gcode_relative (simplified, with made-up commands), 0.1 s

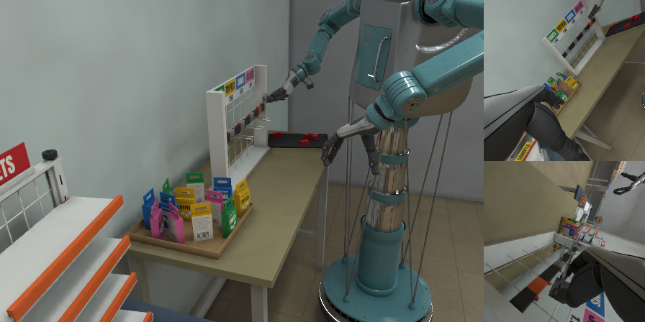R 391 -306 259, 79 -36 -49, 34 93 -14, 10, tips 16 30 124, 15 65 125, 7 45 63. L 359 441 286, 0 0 -100, -71 70 0, 96, tips 15 12 123, 21 -106 124, 4 -106 125. Base. Camera 751 1290 703, -13 -91 -40, -99 16 -4

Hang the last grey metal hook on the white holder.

T1 G91 G1 X3.8 Y-2.6 Z-1.4 A1.7 B-1.8 C-2.1 S0.0
